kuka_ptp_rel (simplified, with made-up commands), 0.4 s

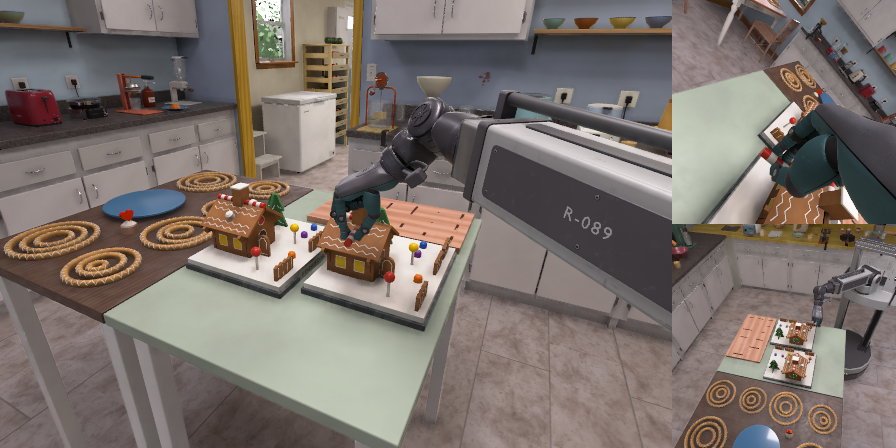R joints 23 94 22 33 -69 -61, 614 -131 157, 10 -2 -100, 85 53 7, 8, tips 15 37 122, 23 60 122, 6 59 123, -8 28 64, -17 31 56. Torso joints 687. Base. Camera 186 314 452, 66 -63 -41, -68 -73 1

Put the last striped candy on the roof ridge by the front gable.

PTP_REL {A1 -0.92, A2 1.54, A3 -3.8, A4 -12.76, A5 9.30, A6 26.71}
GRIP(0.0)
